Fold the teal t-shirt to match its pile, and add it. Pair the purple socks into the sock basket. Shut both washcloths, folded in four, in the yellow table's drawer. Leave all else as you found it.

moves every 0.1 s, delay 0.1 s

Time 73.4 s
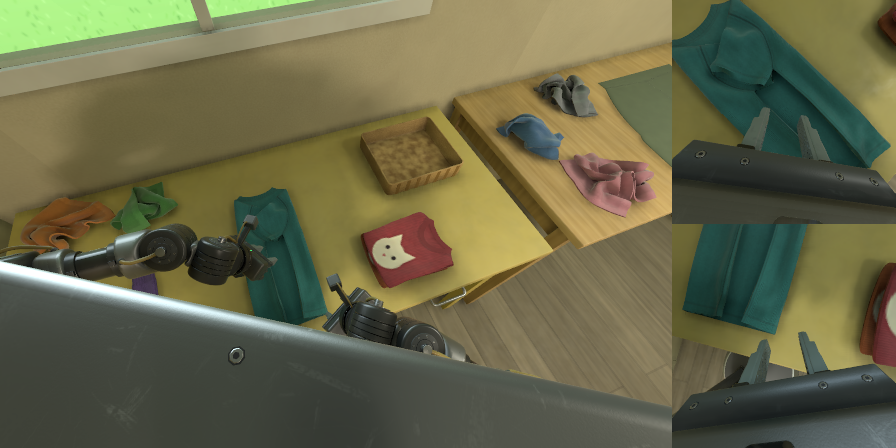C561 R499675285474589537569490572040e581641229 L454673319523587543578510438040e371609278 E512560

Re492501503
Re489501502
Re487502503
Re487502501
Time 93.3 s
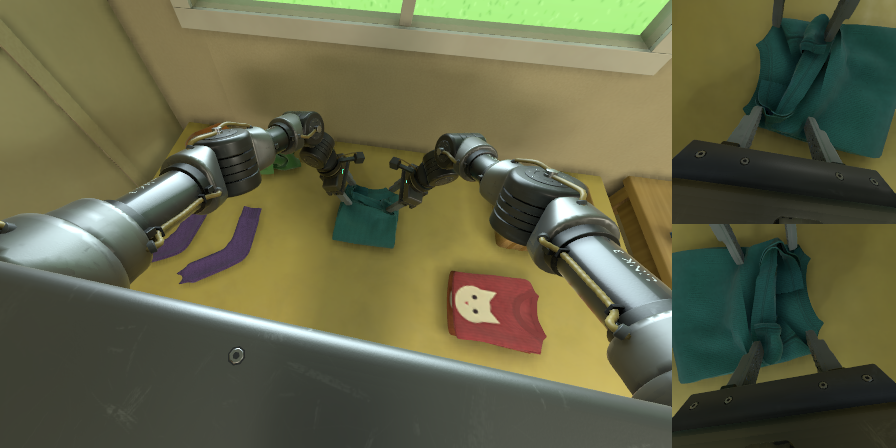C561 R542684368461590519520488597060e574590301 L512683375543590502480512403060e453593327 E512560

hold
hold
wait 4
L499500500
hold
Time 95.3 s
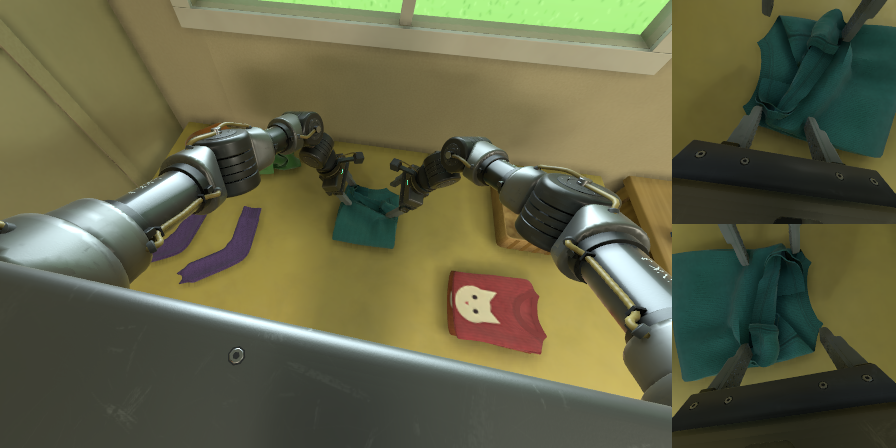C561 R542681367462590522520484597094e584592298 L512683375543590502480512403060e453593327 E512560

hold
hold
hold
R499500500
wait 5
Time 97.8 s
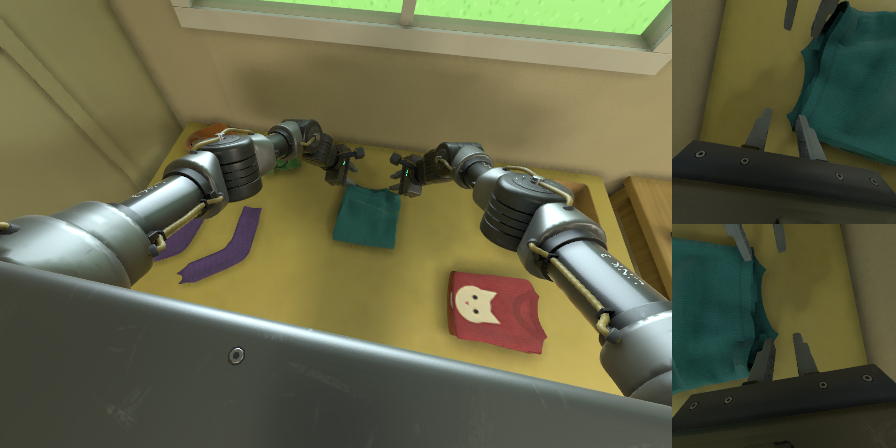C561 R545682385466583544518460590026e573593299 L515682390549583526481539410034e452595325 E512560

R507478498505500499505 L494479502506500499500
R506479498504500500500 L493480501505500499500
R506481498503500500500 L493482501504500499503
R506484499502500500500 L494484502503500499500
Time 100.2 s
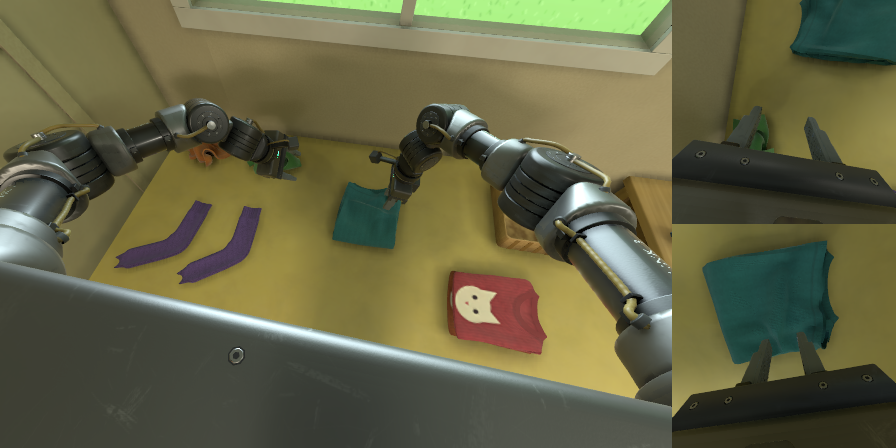C561 R536671357483598505520498598036e575584303 L470656378542583537482547414063e390587318 E512560

R484509477499500498500 L459494475501498505500
R483510478500500498500 L460494474501498504507
R483512479500500498500 L461496473500498504500
R484514479499500498500 L460497472500498504508
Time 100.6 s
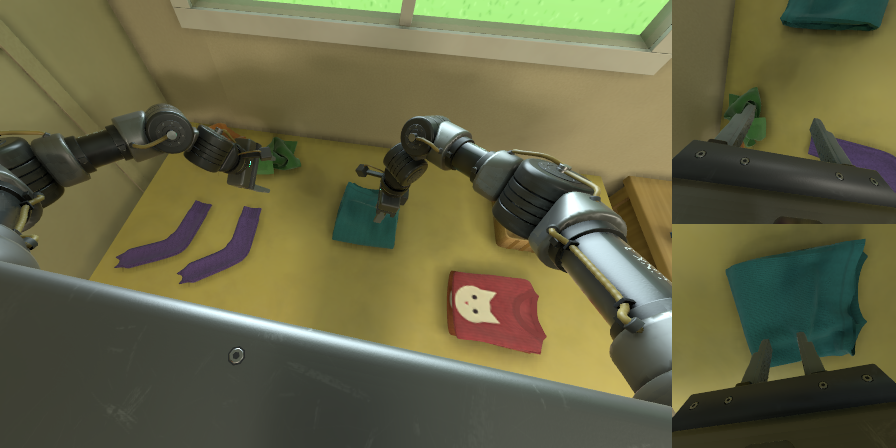C561 R529674348486599503520500598036e575589302 L453653369535585539482547414079e376583310 E512560

R484514479499500498500 L462497471500498504500
R484514480 L463497471501498504503
R486512483500500499500 L470498475501498503500
R491508488500500499500 L478499481500499502500
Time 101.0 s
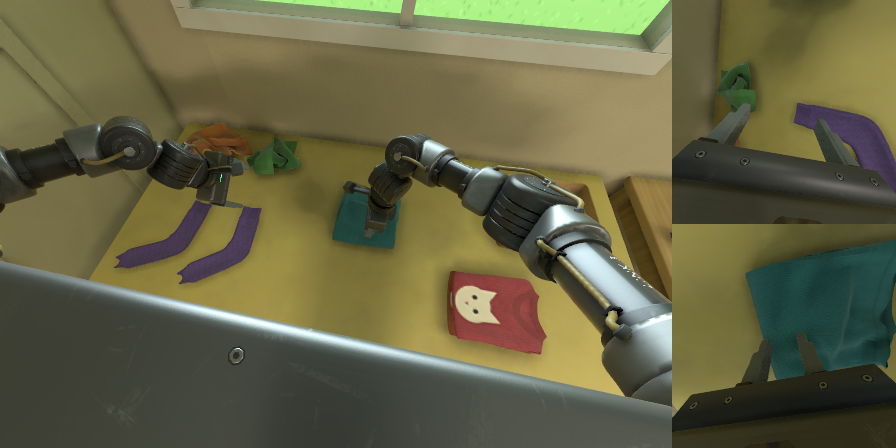C561 R522680340489599502520500598036e572594299 L437652357529586541482547414090e364577299 E512560

R495505494 L488500490
hold
hold
hold
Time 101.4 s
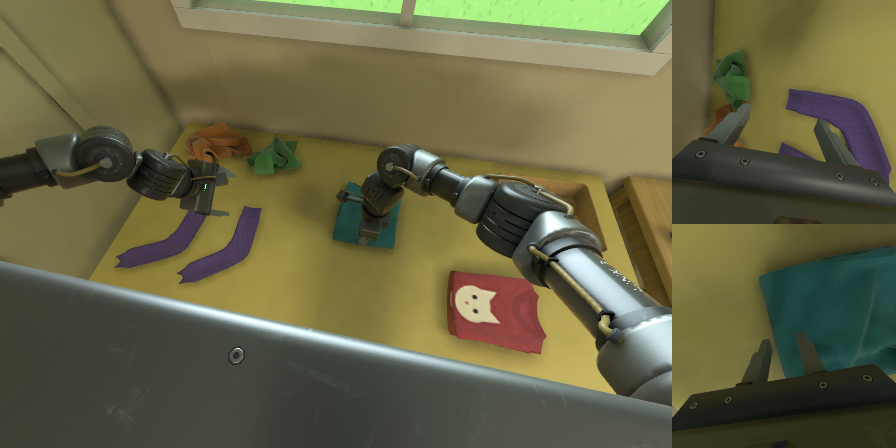C561 R519682337490599502520500598036e571596298 L431652353527587542482547414090e359574295 E512560

hold
hold
R500501499
R500504500 L500500500
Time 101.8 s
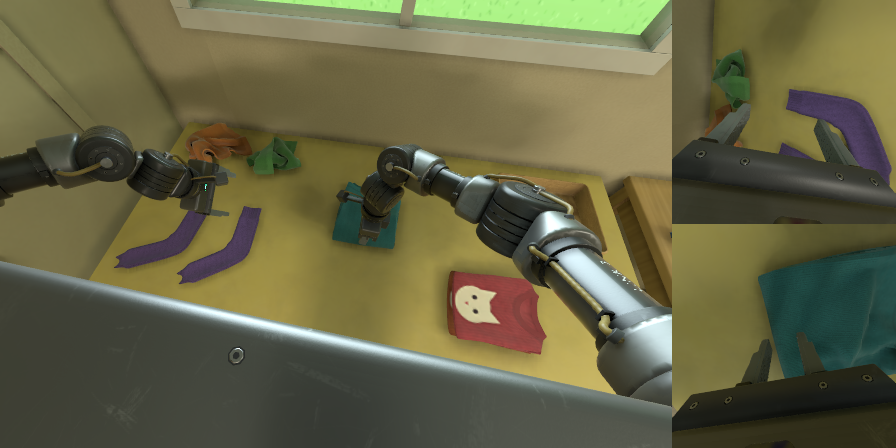C561 R519682337490599502520500598036e571596298 L431652353527587541482547414090e359574295 E512560

R501507500
R500508499
R500509499
R500510499
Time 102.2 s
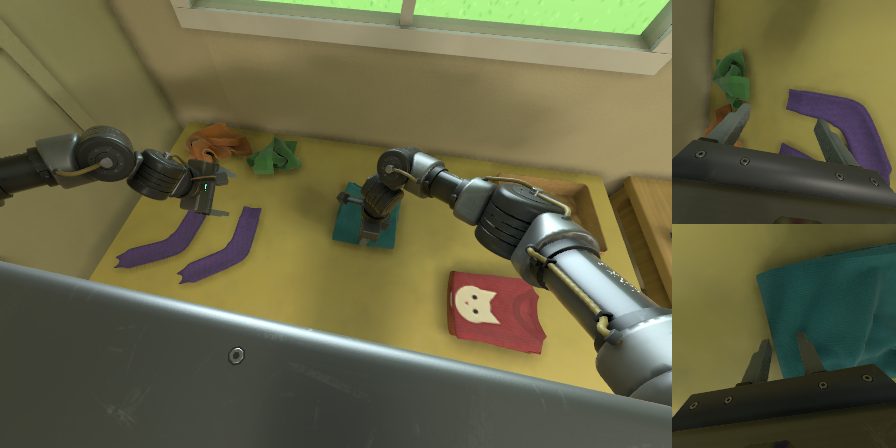C561 R519685337490599502520500598036e570597298 L431652353527587541482547414090e359574294 E512560

R500510499
R500509499
R500507499
R500506499
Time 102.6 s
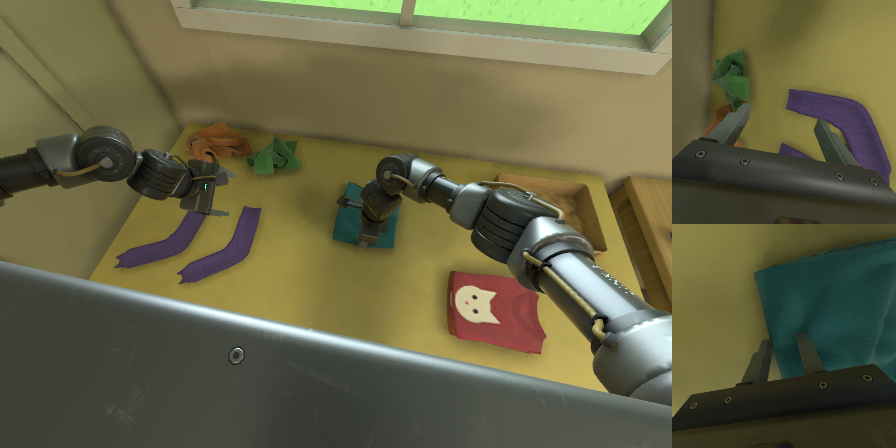C561 R520689337490599502520500598036e569599297 L431652353527587541482547414090e359574294 E512560

hold
hold
hold
R500502500
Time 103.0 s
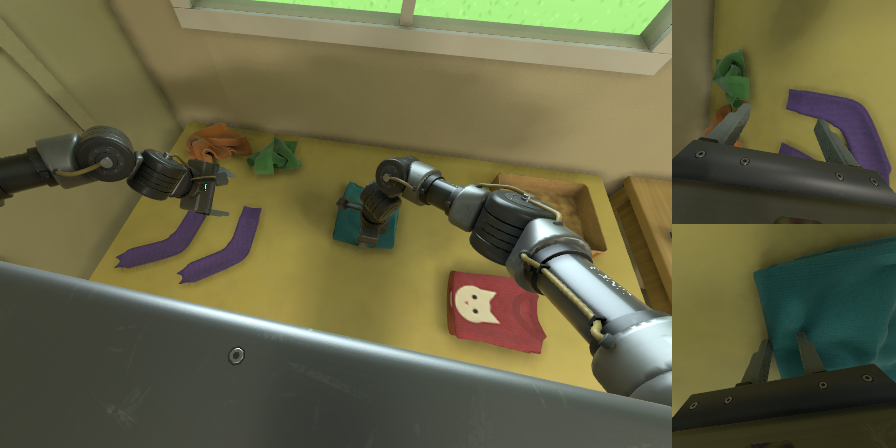C561 R519690337490599503520499598036e569599297 L431652353527587542482547414090e359574295 E512560

hold
R500502499502500500500
R500502499504500499500
R500503499505500499500
R500503499505500499500
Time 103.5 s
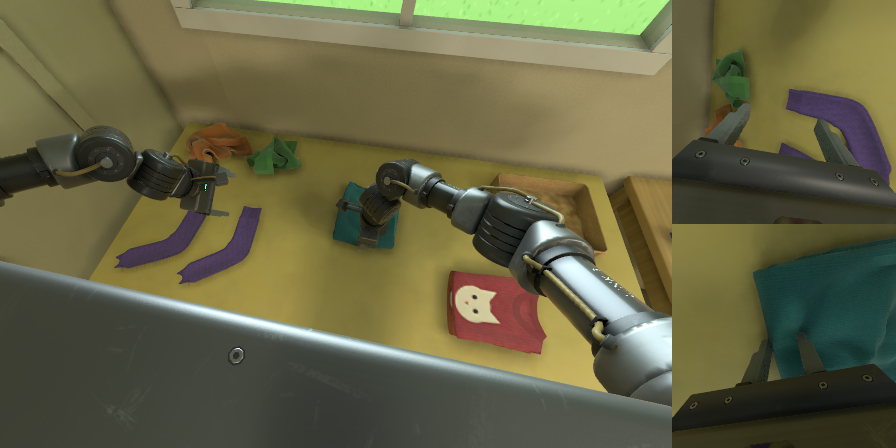C561 R519690337491599507520495598036e570600296 L431652353527587541482547414090e359574295 E512560

R501502499
hold
R500502500500500500500
hold
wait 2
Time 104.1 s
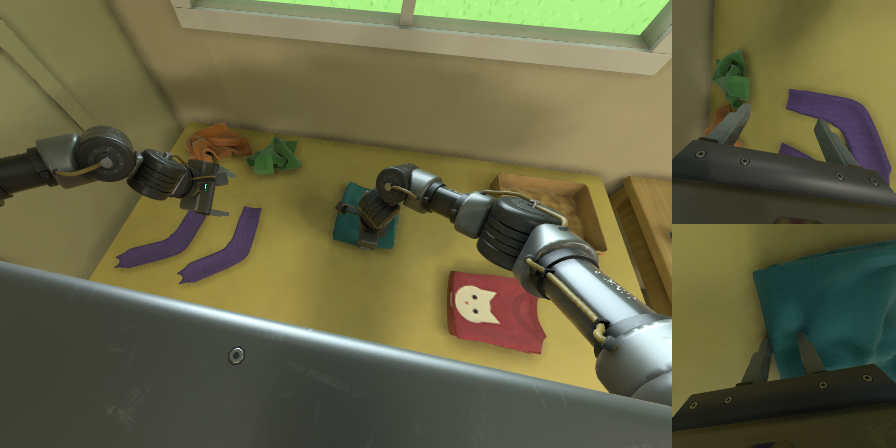C561 R519690337492599511520491598036e572601295 L431652353527587542482547414090e359574295 E512560

R501501500499500500495
R501501501499500500490
hold
R500502501500500500495
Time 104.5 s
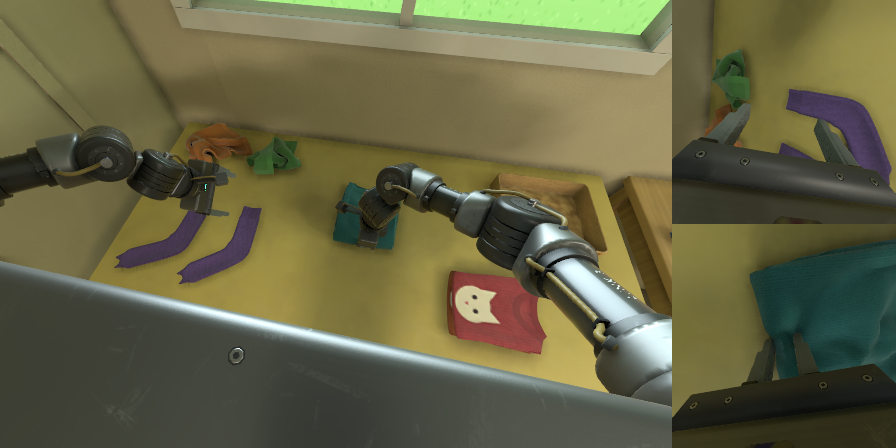C561 R520690337492599511520491598026e572601295 L431652353527587541482547414090e359574295 E512560

hold
R501502501500500500495
R501501502
R501502502499500500495
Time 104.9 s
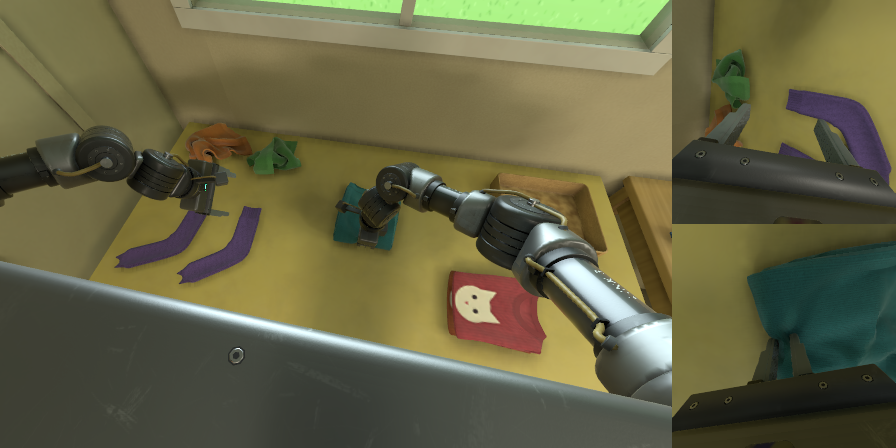C561 R520690338492599511520491598017e572601295 L431652353527587542482547414090e359574295 E512560

R501502502
R501502501499500500496
R501502502
R501502502500500500496
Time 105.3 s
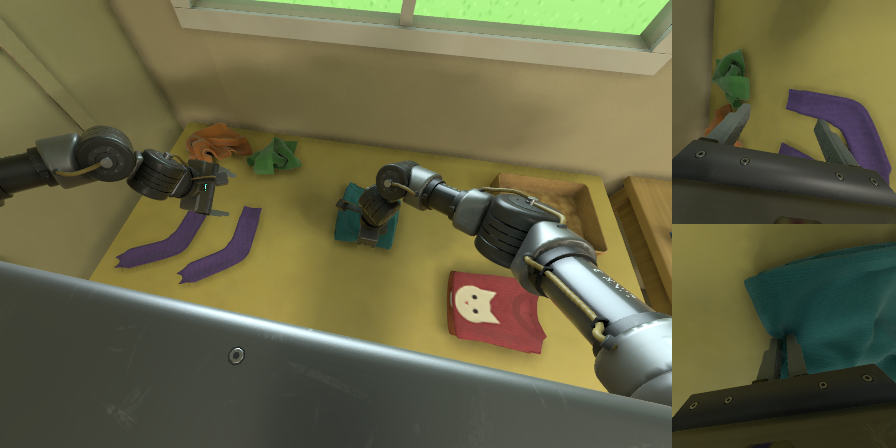C561 R520690339492599510520491598010e571600296 L431652353527587542482547414090e359574295 E512560

R501502502
R501502502
R501502502
R502502502
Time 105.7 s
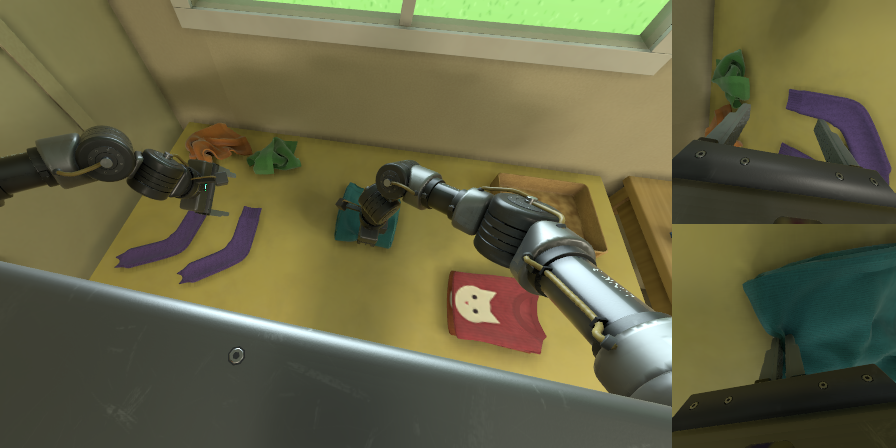C561 R520690340492599511520491598006e570600296 L431652353527587542482547414090e359574295 E512560

hold
hold
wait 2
R501495502499500500500
R501487503498500501500
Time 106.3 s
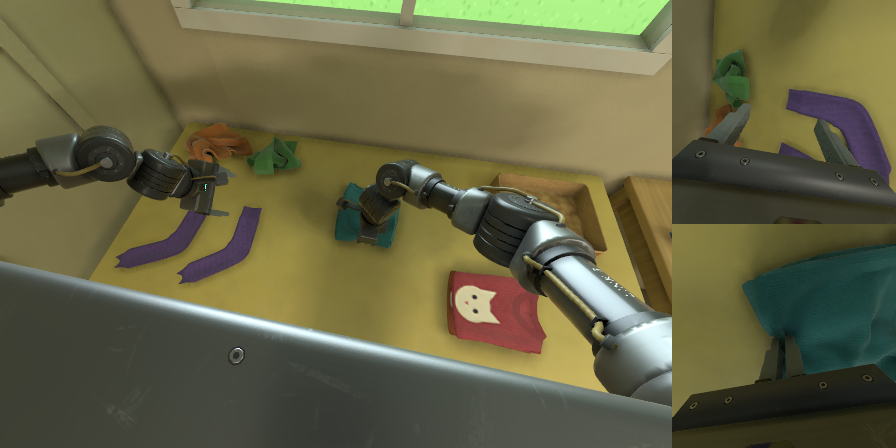C561 R520690340492599511520491598006e570600296 L431652353527587542482547414090e359574295 E512560

R501476504497500501500
R502469505496500501490
R502465506495500500500
R502464507495500501500e498472515
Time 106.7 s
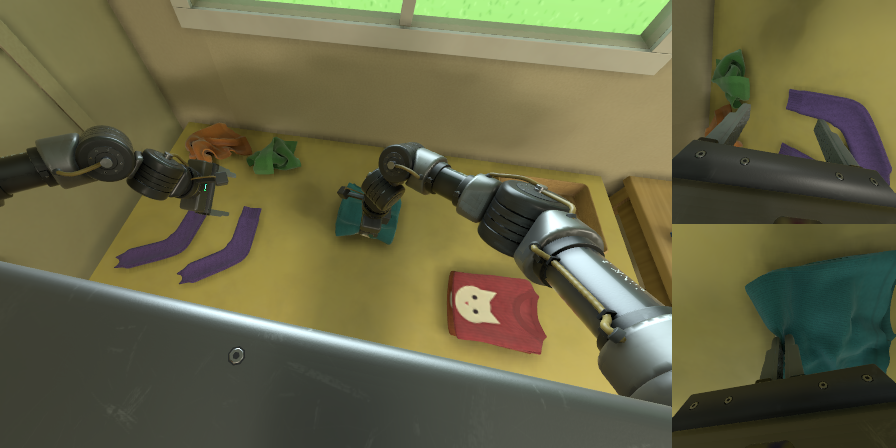C561 R520680341490599506520496598005e571596298 L431652353527587541482547414090e359574294 E512560

R502465508e501467516
R504465509498500500500e503464516
R505467511e503464514
R506466512e503463513
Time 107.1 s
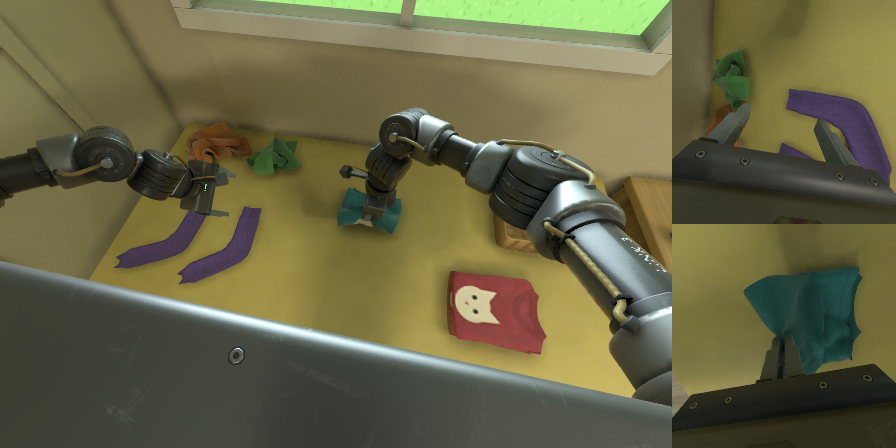C561 R522666345490599502520500598005e572584304 L431652353527587541482547414090e359574294 E512560

R507467512e504463510
R507466510e504464509
R507466506500498500500e507462507
R506465502500496500500e509462505
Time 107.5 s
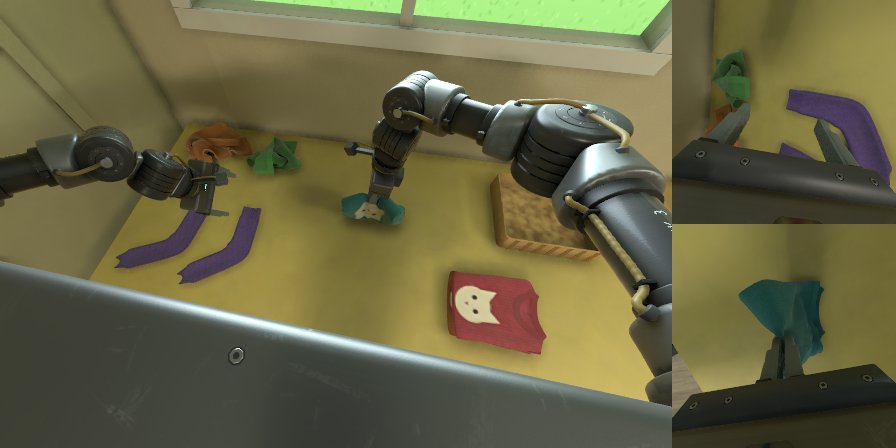C561 R524652349490599502520500598005e574569309 L431652353527587541482547414090e359574294 E512560

R508465498500495500500e511459504
R510466495499494500500e512461502
R514467493499493500500e517463499 Le501501500
R517469491499493500500e519464497
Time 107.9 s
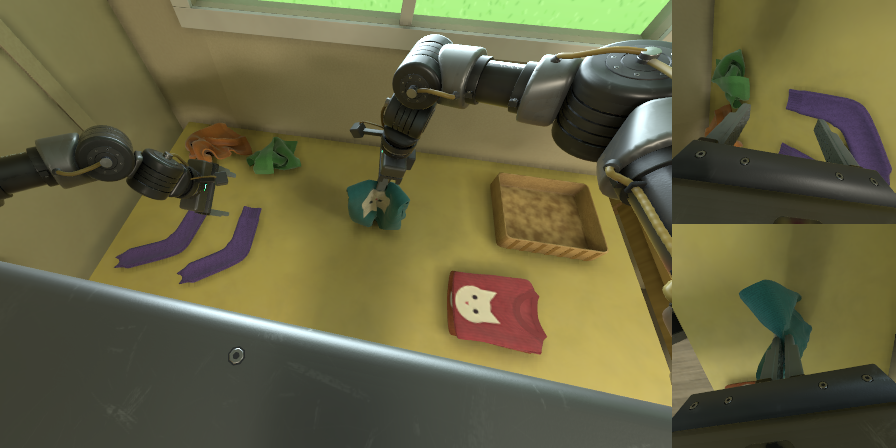C561 R528638348490599502513500599005e578553310 L431652353527587541482547414090e359574294 E512560

R520473489500493500500e522468495
R521477488500493500500
R520483489500491500500
R518490489499488500500
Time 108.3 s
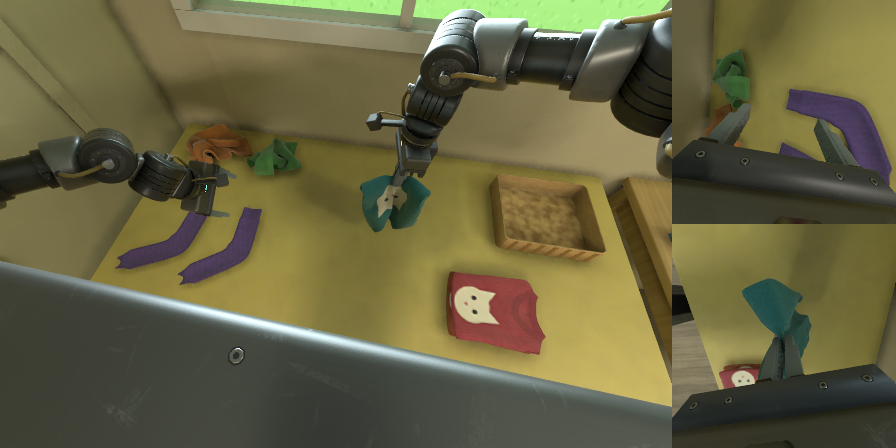C561 R535629344490599501503499600005e587542308 L431653353527587541482547414090e359575294 E512560

R518494489499486500500
R519495487500486500500
R521495485500486500500
R524495482500486500500
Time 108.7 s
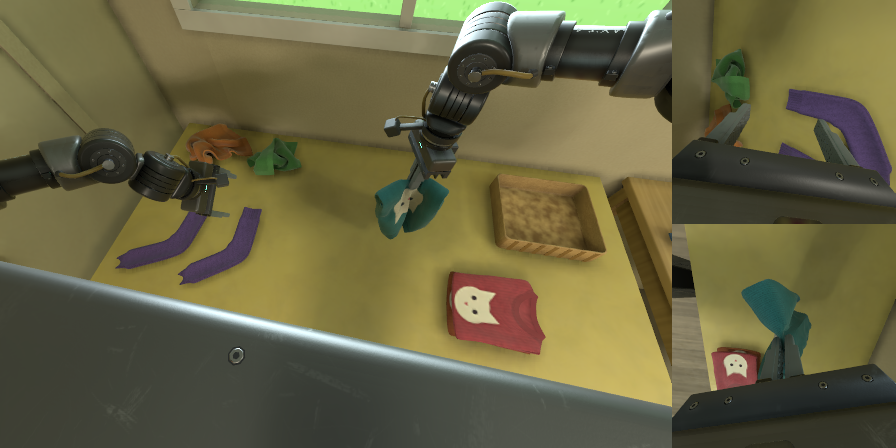C561 R543627339490599499484500599005e595538305 L431653352527587541482547414090e359575294 E512560

R527495481500487500500
R528495480500487500500
R528496479499487500500
R529496479499487500500
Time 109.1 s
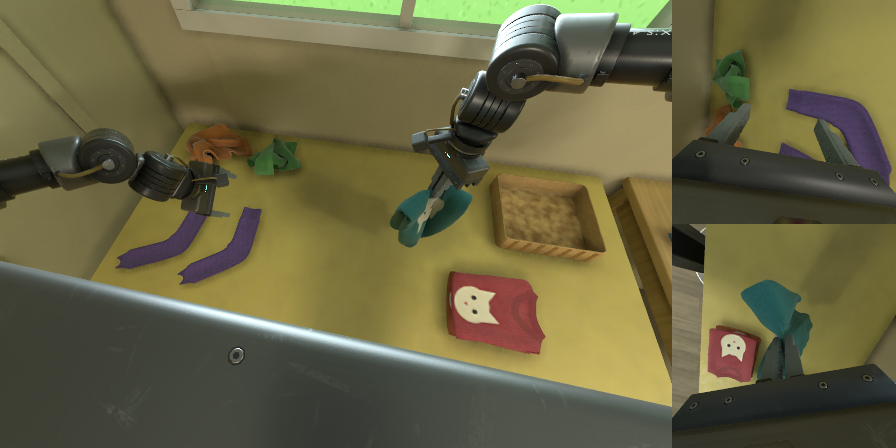C561 R553625331490599497466499594005e605536300 L431653353527587541482547414090e359575294 E512560

R529497479499487500500e525492483
R529497479500487500500
R529497478500487500500
R529496479500488500500
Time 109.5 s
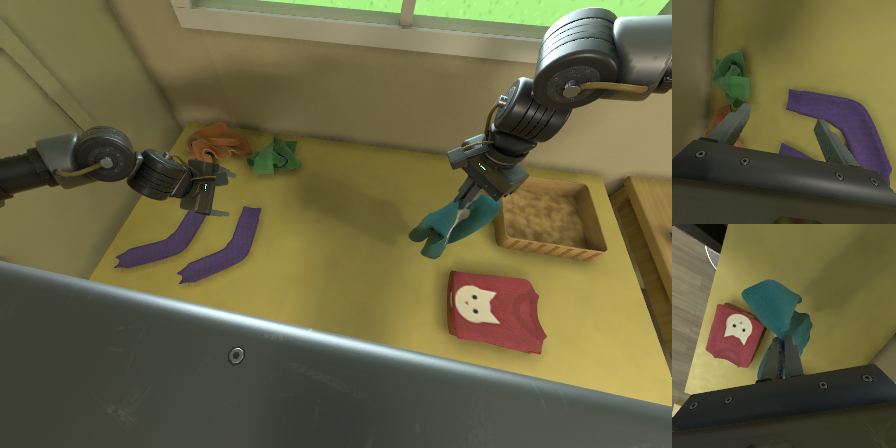C561 R565622322491599495449500586005e616532293 L431652353527587541482547414090e359574294 E512560

R529498479500488500500
R530498479500487500500
R530498479500487500500
R529499480499487499500
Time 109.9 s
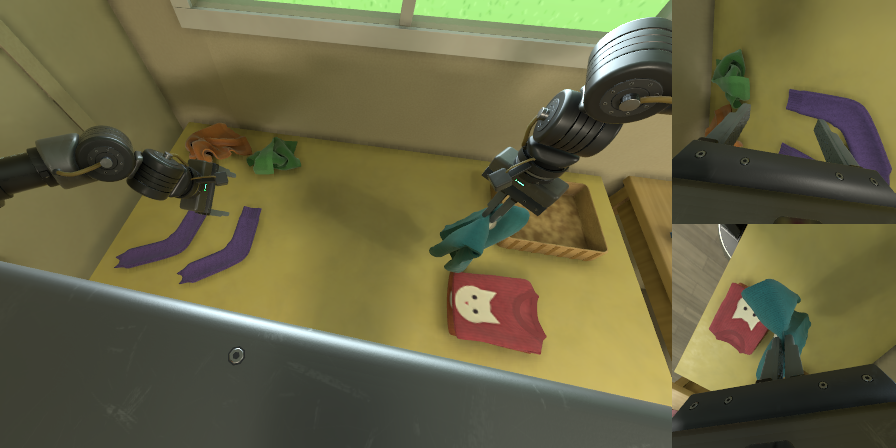C561 R577621314492599494435499576005e626531285 L431652353527587541482547414090e359574294 E512560

R528499480499487499500e518496480
R527499481500488500500e518496478
R528499480500489500500e520497475
R529500480500490500500e519500475 Le500497502
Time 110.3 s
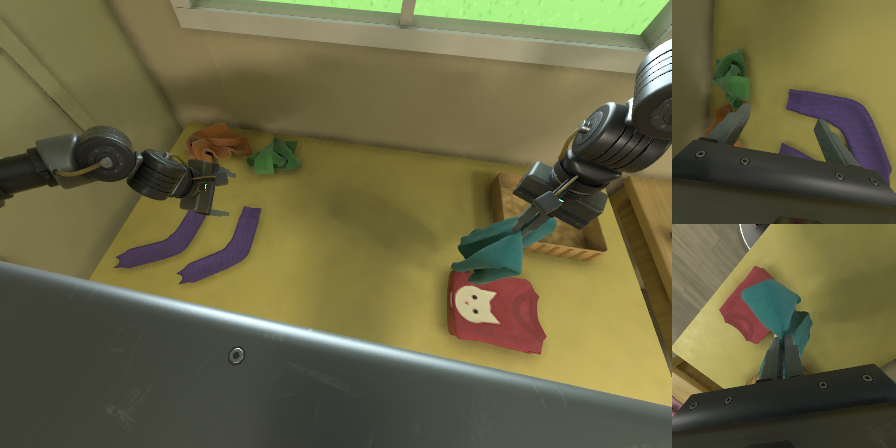C561 R588621306493599492423500564005e635530275 L431652353527587541482547414090e359574294 E512560

R530500480500490500500
R530500480500490500500
R530501480500489499500
R530500481500489499500
